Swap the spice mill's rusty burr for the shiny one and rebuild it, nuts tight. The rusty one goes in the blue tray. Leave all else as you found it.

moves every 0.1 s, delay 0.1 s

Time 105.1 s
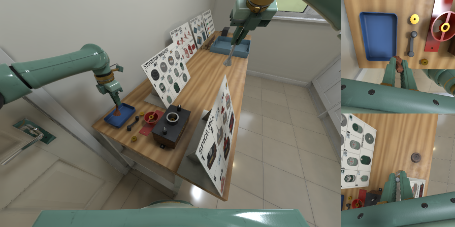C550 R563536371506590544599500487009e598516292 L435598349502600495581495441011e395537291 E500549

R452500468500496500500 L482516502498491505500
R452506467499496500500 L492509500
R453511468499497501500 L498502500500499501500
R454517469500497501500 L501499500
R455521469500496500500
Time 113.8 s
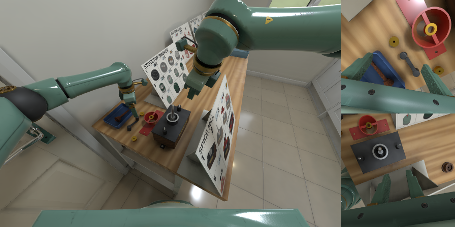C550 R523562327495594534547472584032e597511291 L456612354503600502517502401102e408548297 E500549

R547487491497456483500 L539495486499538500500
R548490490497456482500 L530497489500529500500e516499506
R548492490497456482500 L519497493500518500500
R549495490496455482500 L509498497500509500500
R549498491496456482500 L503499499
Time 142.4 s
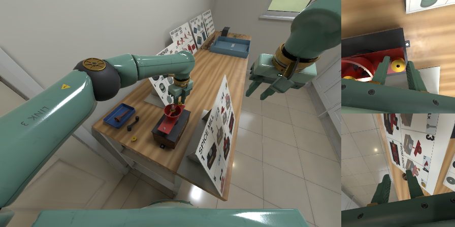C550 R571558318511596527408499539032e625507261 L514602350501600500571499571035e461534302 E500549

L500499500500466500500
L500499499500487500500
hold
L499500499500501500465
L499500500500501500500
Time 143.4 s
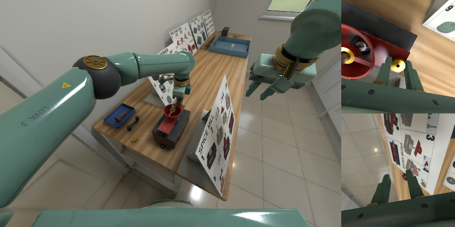C549 R571558318511596527408499539032e625507262 L514602350501600500532500595027e461533302 E500549

L500500500500555500500e498504500
L500500499500557500500
L500500499500558500500
L500500499500558500500
L499500499500557500500
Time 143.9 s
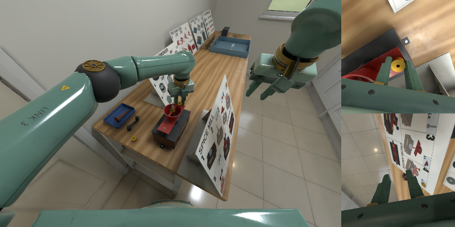C550 R571558318510596527408499539032e625507261 L514602350501600500597499524027e460536302 E500549

L499500499500557500500
L499500499500557500500
L499500499500557500500e500504500
L499500499500557500500
L499500499500557500500
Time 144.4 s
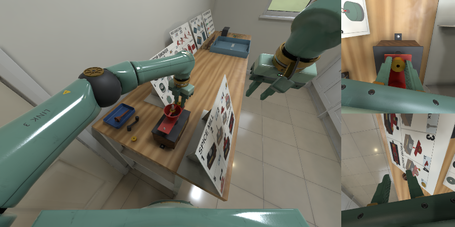C550 R571558318510596527408499539032e624507261 L514602350501600500569500428027e459540303 E500549

L499500499500558500500
L499500499500557500500
L499500499500557500500
L499500499500558500500
L499500500500558500500e501502500
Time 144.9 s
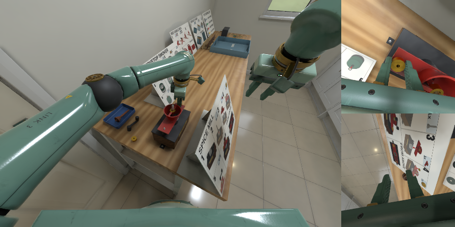C550 R571559318510596527408499539032e624507261 L514602350501600500472501404027e459544302 E500549

L499500500500557500500
L499500500500557500500
L499500500500558500500
L499499500500557500500
L499499500500557500500
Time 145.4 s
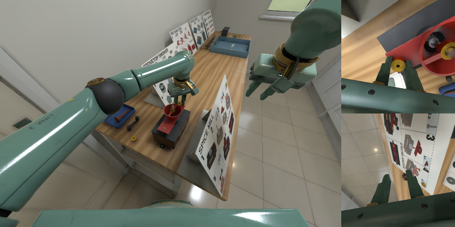C549 R571558318510596527408499539032e625507261 L514602350501600500403501476027e459546302 E500549

L499499500500558500500
L500499500500557500500
L500499500500557500500
L500499500500553500510e500500499
L500499500500535500508
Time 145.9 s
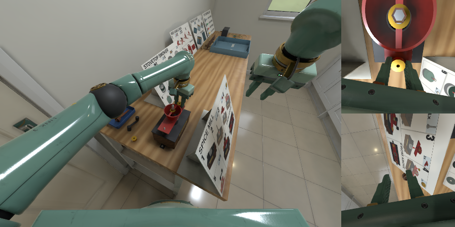C549 R571558318511596527408499539032e625507261 L514602350501600500430501572027e460549301 E500549

hold
L500500499
hold
hold
L500500499500477500500
L500499499500454500500
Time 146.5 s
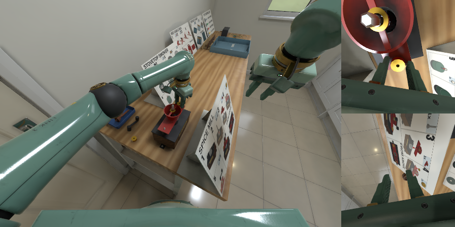C550 R571558318511596527408499539032e625507261 L514602350501600500444501583035e460549301 E500549

L500499500500443500500
L500499500501442500500
L500500499500442500500
L499499499500443500500e498493502
L500499500500442500500
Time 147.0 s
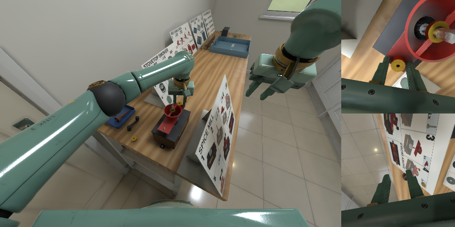C550 R571558318511596527408499539032e625507261 L514602350501600500400501506035e459548302 E500549

L500499500500442500500
L500500499500442500500
L499500499500443500500
L499499500500443500500e499492501
L500499500500442500500
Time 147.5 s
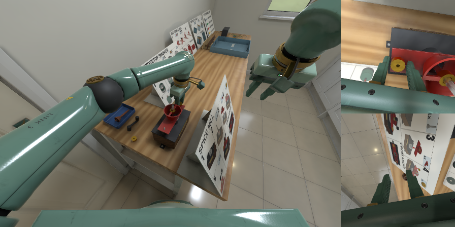C550 R571558318511596527408499539032e625507261 L514602350501600500454501411035e459545302 E500549

L500499499500442500500
L500499499500443500500
L499499500500443500500
L500500500500443500500e501492499
L500499499500443500500
